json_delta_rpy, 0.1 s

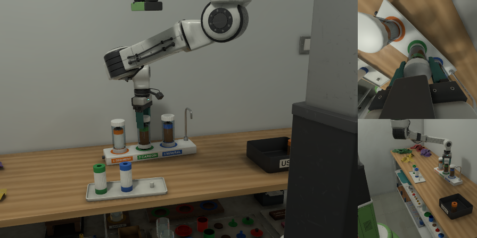R 880 30 153, 0 0 -100, 68 -74 0, 58. Base. Camera -515 594 613, 85 -45 -28, -47 -88 -2

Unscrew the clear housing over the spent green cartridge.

{"arm": {"rotation": {"roll": 0.0, "pitch": 0.0, "yaw": 11.4}, "grip": 0.52}}
